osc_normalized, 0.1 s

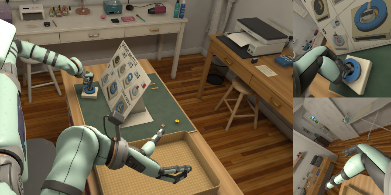R 410 -356 525, 93 34 -13, 27 -88 -38, 81, tips 13 -10 103, 18 89 104, 3 90 105. L 387 537 70, 1 1 -100, -77 -64 -1, 0, tips 18 -37 68, 15 -37 104, 5 -36 62. Base. Camera 179 -686 979, 33 71 -62, 93 -36 8

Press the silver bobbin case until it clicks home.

[0.000, 0.000, 0.000, 0.000, 0.000, 0.000, -1.00, 0.000, 0.000, 0.000, 0.000, 0.000, 0.000, 0.000, 0.000, 0.000, 0.002, 0.001, -0.008, 0.000, 0.000, 0.000, 1.00, 0.000, 0.000, 0.000, 0.000, 0.000, 0.000, 0.000, 0.000, 0.000, 0.000, 0.000, 0.000]
